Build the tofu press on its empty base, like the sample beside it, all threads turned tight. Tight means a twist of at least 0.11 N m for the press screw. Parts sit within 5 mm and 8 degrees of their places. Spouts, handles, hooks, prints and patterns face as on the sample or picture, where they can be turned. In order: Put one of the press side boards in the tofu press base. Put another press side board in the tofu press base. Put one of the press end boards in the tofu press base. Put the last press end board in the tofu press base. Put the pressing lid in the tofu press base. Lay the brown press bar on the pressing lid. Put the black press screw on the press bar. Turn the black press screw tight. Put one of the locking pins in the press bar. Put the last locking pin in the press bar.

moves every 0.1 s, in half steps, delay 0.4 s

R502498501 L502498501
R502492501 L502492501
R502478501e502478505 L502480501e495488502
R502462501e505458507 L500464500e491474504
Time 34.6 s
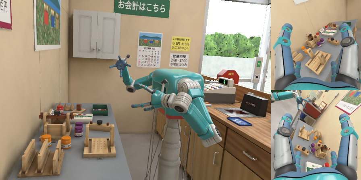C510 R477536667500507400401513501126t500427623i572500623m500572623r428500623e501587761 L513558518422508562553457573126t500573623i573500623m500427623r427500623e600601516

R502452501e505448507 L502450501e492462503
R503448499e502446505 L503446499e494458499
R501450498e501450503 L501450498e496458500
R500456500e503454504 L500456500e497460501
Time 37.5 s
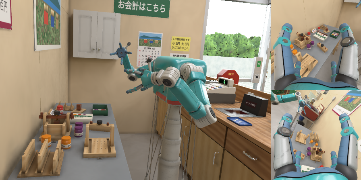C510 R478513667500507400401513501126t500427623i572500623m500572623r428500623e503560763 L502539528430522568534427559126t500573623i573500623m500427623r427500623e590576514

L468524542514486449500e467476490
L469526543514482446500e465474489
L473526540514478446500e467472490
L475528537512474445500e467470490
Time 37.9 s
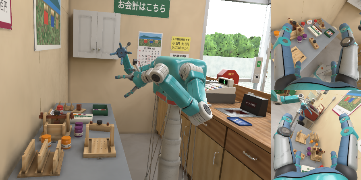C510 R477512667500507400401513501126t500427623i572500623m500572623r428500623e503560763 L494544537437536569504413549126t500573623i573500623m500427623r427500623e583572511

L477530533508470448500
L480530530507466450500
L483530525506462452500
L484532519504458453500
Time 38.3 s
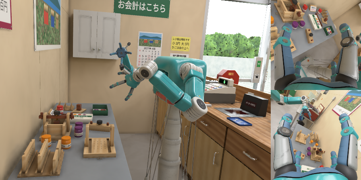C510 R477512667500507400401513501126t500427623i572500623m500572623r428500623e503560763 L487551546445553565463415538126t500573623i573500623m500427623r427500623e576566509

L486532515503456454500e474464494
L488530510501452458500e477460493
L491530504498450463500e481462493
L494528499499448466500e482466495
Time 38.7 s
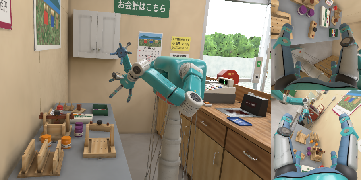C510 R477512667500507400401513501126t500427623i572500623m500572623r428500623e503560763 L483559552453569555427435519126t500573623i573500623m500427623r427500623e569559507

L496526494499446470500e484468496
L496524489497446474500e487468495
L497522487497446479500e488468496
L499520484496448482500e490468497
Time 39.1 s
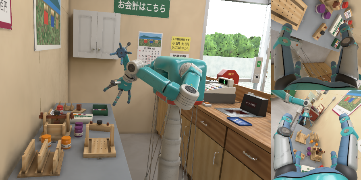C510 R477512667500507400401513501126t500427623i572500623m500572623r428500623e503560763 L480567553459582539409460488126t500573623i573500623m500427623r427500623e564551506

L501518480496448487500e492470498
L500516478496450489500e495472497
L500512478496452491500e495474497
L503510477496456496500e496474498
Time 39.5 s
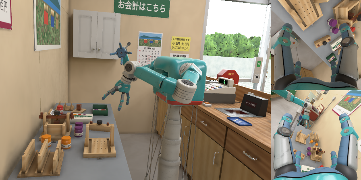C510 R477512667500507400401513501126t500427623i572500623m500572623r428500623e503560763 L479572550463590522415476452126t500573623i573500623m500427623r427500623e560544505

L504508479496460498500e498480499
L504506479496462498500e498484499
L504506479496466498500e496480500
L503504481497472501500e501484498
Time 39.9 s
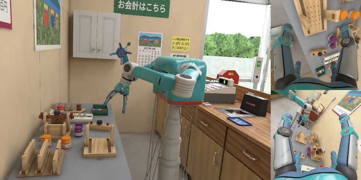C510 R477512667500507400401513501126t500427623i572500623m500572623r428500623e503561763 L479576545465593505436480425126t500573623i573500623m500427623r427500623e559538505

L502502483497476501500e497488501
L503500486497480501500e497490501
L503500490499484502500e500494500
L504500493499488502500e500492500
